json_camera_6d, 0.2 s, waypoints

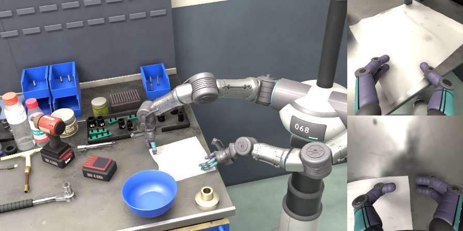R -78 129 1519, 7 82 56, -33 -51 79, 24, tips 0 -17 83, 8 18 83, -8 18 83. L 108 161 1428, -75 36 55, 37 -47 80, 43, tips 0 27 96, 8 -27 97, -8 -28 97. Camera 985, -7 -81 -58
{"right": {"position": [-0.078, 0.129, 1.519], "rotation": [-0.941, 0.243, -0.235, -0.330, -0.512, 0.793], "gripper": 0.024, "thumb": [0.000, -0.017, 0.083], "index": [0.008, 0.018, 0.083], "middle": [-0.008, 0.018, 0.083]}, "left": {"position": [0.108, 0.161, 1.428], "rotation": [-0.550, -0.805, -0.224, 0.365, -0.472, 0.802], "gripper": 0.043, "thumb": [0.000, 0.027, 0.096], "index": [0.008, -0.027, 0.097], "middle": [-0.008, -0.028, 0.097]}}

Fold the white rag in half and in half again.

{"right": {"position": [-0.077, 0.133, 1.518], "rotation": [-0.941, 0.244, -0.234, -0.330, -0.509, 0.795], "gripper": 0.019, "thumb": [0.000, -0.015, 0.082], "index": [0.008, 0.016, 0.083], "middle": [-0.008, 0.016, 0.083]}, "left": {"position": [0.108, 0.166, 1.430], "rotation": [-0.554, -0.805, -0.211, 0.365, -0.463, 0.808], "gripper": 0.046, "thumb": [0.000, 0.029, 0.096], "index": [0.008, -0.027, 0.097], "middle": [-0.008, -0.028, 0.097]}}
